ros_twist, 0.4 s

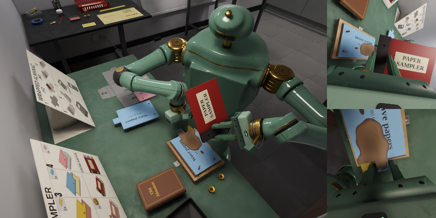R 423 -55 49, 13 23 -96, 87 -49 0, 44. L 483 105 219, 3 -81 -58, -32 -56 76, 31. Base. Camera 926 138 773, -59 -33 -74, -49 87 0

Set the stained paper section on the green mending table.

right_twist: {linear: {x: 0.002, y: -0.001, z: -0.001}, angular: {x: 0.00, y: 0.00, z: 0.00}}
right_gripper: {position: 0.000}
left_twist: {linear: {x: 0.000, y: 0.000, z: 0.000}, angular: {x: 0.00, y: 0.00, z: 0.00}}
left_gripper: {position: 0.000}
cmd_vel: {linear: {x: 0.000, y: 0.000}, angular: {z: 0.000}}
